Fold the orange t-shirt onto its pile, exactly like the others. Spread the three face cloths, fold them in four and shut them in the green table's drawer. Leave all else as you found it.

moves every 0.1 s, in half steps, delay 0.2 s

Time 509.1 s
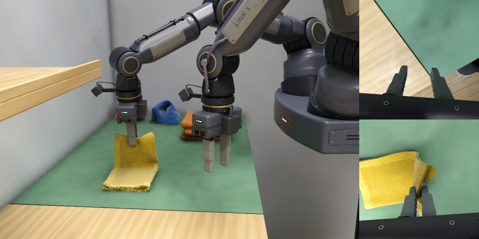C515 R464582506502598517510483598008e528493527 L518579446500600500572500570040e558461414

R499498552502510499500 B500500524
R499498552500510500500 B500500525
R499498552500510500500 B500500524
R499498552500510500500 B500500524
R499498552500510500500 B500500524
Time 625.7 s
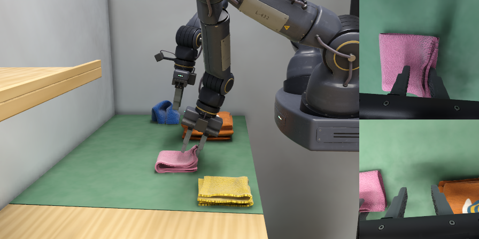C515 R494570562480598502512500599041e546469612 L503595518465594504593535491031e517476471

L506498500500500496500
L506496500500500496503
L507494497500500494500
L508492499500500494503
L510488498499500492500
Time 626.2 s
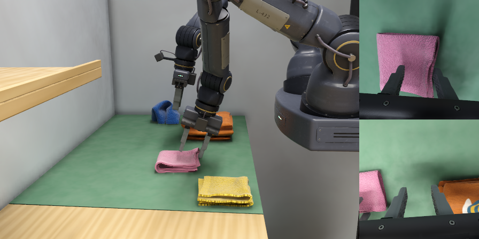C515 R494570562480598502512500599041e546469612 L504595517469595504594531491049e518475470

L512482497498500490500
L512478497497500488500
L512478497499500487504
L510478498499500487500
L508478499500500489500
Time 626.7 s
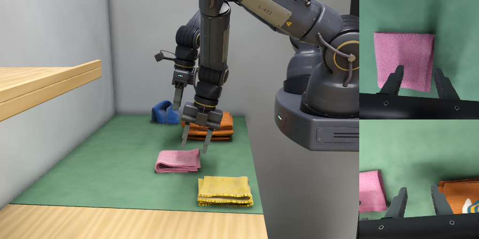C515 R494570562480598502512500599041e546469612 L507591517477597502597523491052e520472469

L504480498498500490500
L500482500498500490500
L493484499500500489500
L487482499500500489500
L483484500500500489500
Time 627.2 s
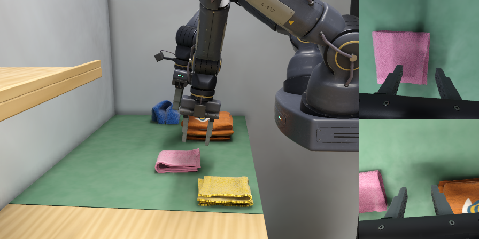C515 R494570562480598502512500599041e546469612 L508586517487599501599513490056e521469464

L478484500499500492500
L478486500499500492500
L478488500499500492500
L483490500500500494500
L487492499500500496500
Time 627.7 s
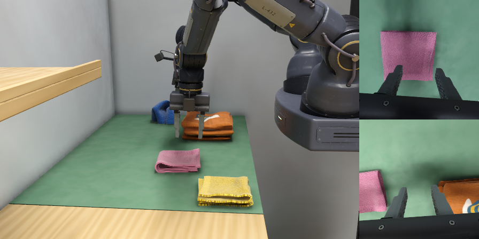C515 R494570562480598502512500599041e546469612 L503582517496600501599504490056e520472459

hold
L500498500
hold
hold
hold
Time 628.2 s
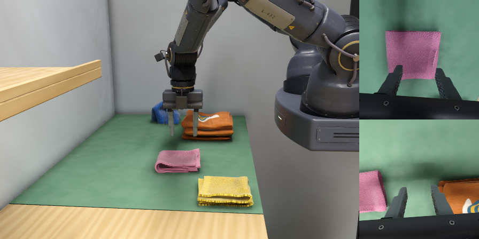C515 R494570562480598502512500599041e546469612 L500580517500600501600500490056e520473458

hold
L500498500
hold
L500500500
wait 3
L497512499
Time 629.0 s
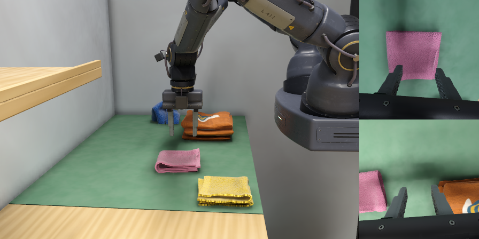C515 R494570562480598502512500599041e546469612 L499581517500600501600500490056e520474458

L493528499
L489542500
L487548501498500501500
L486548502
L485546500
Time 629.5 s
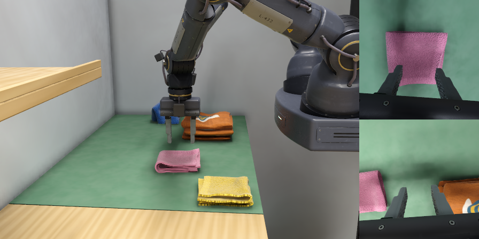C515 R494570562480598502512500599041e546469612 L497587517500600500600500490056e517477460

L489538500500500500500
L493530499
L496514500
hold
hold
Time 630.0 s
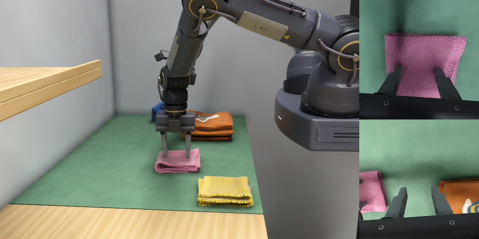C515 R494570562480598502512500599041e546469612 L494598517500600500600500490056e513485463

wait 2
L502500499
L502502499
hold
L502502499
L502502499
L502504499
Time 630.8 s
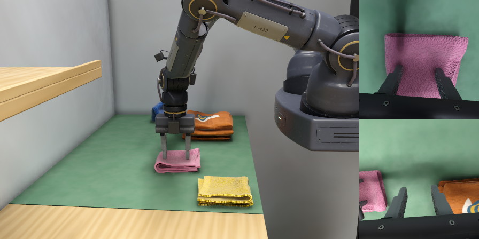C515 R494570562480598502512500599041e546469612 L494598517500600500600500490056e513486464

hold
hold
L502500499
L507502497
L519502492
L526500489
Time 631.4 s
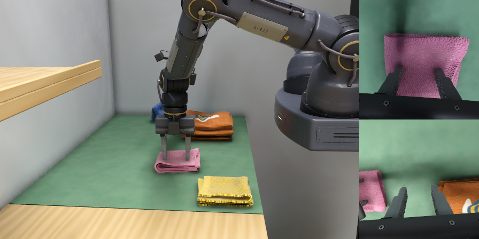C515 R494570562480598502512500599041e546469612 L494599517500600500600500490056e513486464

L529500491
L529502491
L529500491
L529500491
L528502489
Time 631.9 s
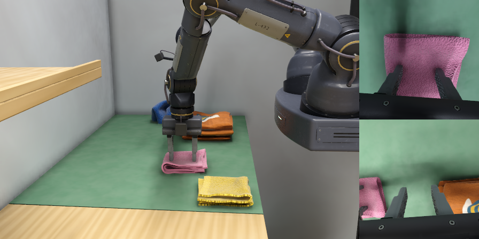C515 R494570562480598502512500599041e546469612 L499599515500600500600500490056e514484463

L528502489
L529500491
L529500491
L529502491
L526502489
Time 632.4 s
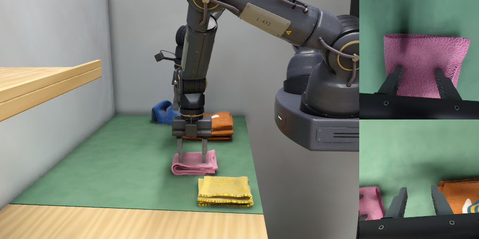C515 R494570562480598502512500599041e546469612 L506600513500600500600500490056e515481463

L528500489
L528500489
L529502491
L529502491
L529500491
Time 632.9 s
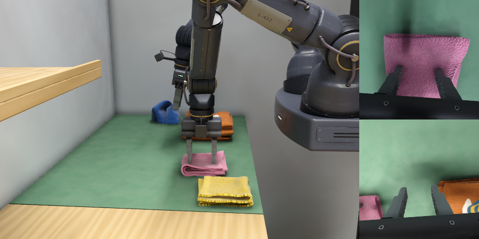C515 R494570562480598502512500599041e546469612 L513600510500600500600500490056e516478464

L528502489
L528502489
L529500491
L529502491
L529502491
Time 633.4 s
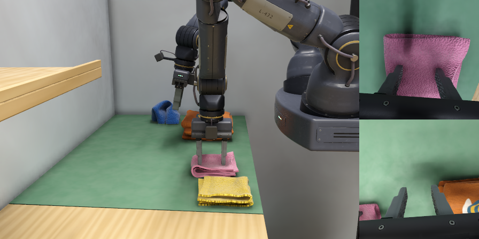C515 R494570562480598502512500599041e546469612 L520600508500600500600500490056e518476465

L528502489
L528502489
L529502491
L523502493
hold
